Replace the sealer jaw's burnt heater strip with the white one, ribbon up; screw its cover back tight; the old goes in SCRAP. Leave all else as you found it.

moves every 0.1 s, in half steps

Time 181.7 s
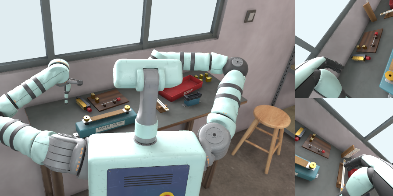C534 R518667522500600500485500599080t513490603i518589604m503590605e595618483 L432680510500600500515500401081t513510603i518411604m503410605e387662436

R501498498 L501496498
B501497505
B503490518
B506481534
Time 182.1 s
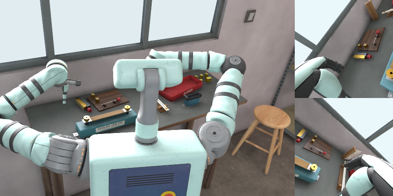C534 R515667523500600500481500598080t513490603i518589604m503590605e595618486 L429680508501600500519500402081t513510603i518411604m503410605e388662434

R510498500 B510474549
B512468559
L506498502 B513465564
B513465564
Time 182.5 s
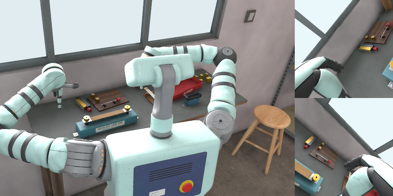C534 R506667530500600500464500593080t513490603i518589604m503590605e591618505 L424680499500600500537500407081t513510603i518411604m503410605e395662419

B512468558
B510473549
B507481535
B504491518
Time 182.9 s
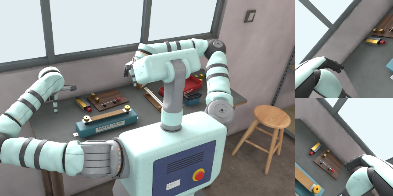C534 R498668533500600500452500588080t513490603i518589604m503590605e584618522 L421680492500600500549500413081t513510603i518411604m503410605e403662407

hold
hold
hold
hold
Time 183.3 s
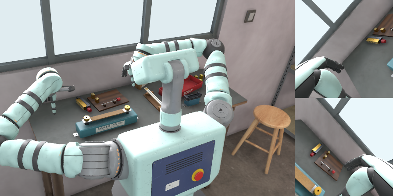C534 R497667532500600500451500587080t513490603i518589604m503590605e583618522 L420680491500600500549500413081t513510603i518411604m503410605e404662406

hold
hold
hold
hold
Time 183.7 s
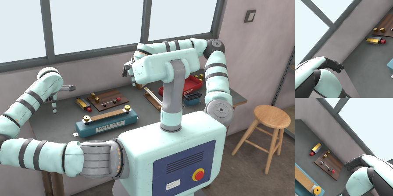C534 R497667533500600500452500587080t513490603i518589604m503590605e583618523 L420680491500600500549500413081t513510603i518411604m503410605e404662406

hold
R502498497499500502500
R499500494495502504500
R493504485487504508500e498506503
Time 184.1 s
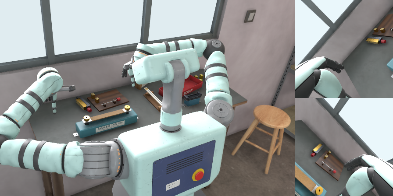C534 R496668532498600497453502588080t513490603i518589604m503590605e583618523 L420680491500600500549500413081t513510603i518411604m503410605e404662406

R486506475478506514500e499508504
R481506464466510520500e500514507
R476506455457514526500e503520510
R471502447446518530500e503522510
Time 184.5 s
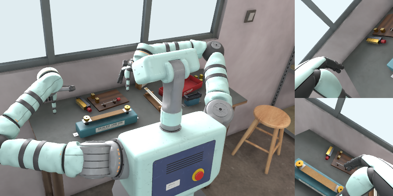C534 R490670522481593470459520589080t513490603i518589604m503590605e583621524 L420680491500600500549500413081t513510603i518411604m503410605e404662406

R466492441435524532500e505524511
R461478438424530534500e503528512
R458464438413538536500e508532513
R456446444400544536500e506532512
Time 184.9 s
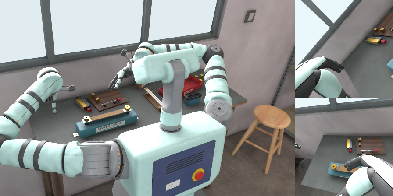C534 R481665509452561437468555577080t513490603i518589604m503590605e585626526 L420680491500600500549500413081t513510603i518411604m503410605e404662406

R457426457387548534500e508538513
R461410479376554532500e511542513
R467402508365558526500e515544513
R475400541356558522500e513548512
